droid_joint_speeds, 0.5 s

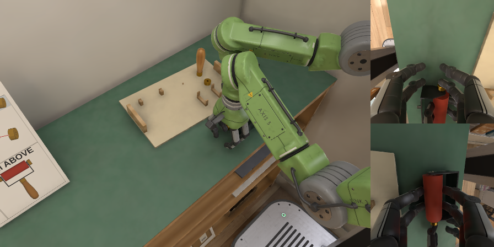R joints -30 4 58 27 64 -139 -94, 408 40 25, -37 -1 -93, -93 3 37, 31, tips 18 -21 145, 18 26 147, -18 26 147, -18 -21 145. L joints -11 -28 47 90 53 -139 -117, 383 137 25, 0 0 -100, 100 -3 0, 27, tips 18 22 146, 18 -21 146, -18 -21 146, -18 21 146. Torso joints 806. Base. Camera 118 552 712, 44 -41 -80, -67 -74 1

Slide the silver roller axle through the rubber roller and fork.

[0.00, 0.00, 0.00, 0.00, 0.00, 0.00, 0.00, 0.87, 0.000, 0.000, 0.000, -0.002, 0.000, 0.000, -0.002, 0.000, 0.000, 0.000, 0.000, 0.000, -0.05, 0.01, 0.01, -0.02, 0.00, 0.00, 0.04, 0.78, 0.000, 0.000, 0.000, 0.000, 0.000, 0.000, 0.000, 0.000, 0.000, 0.000, 0.000, 0.000, 0.000, 0.000, 0.000, 0.000]
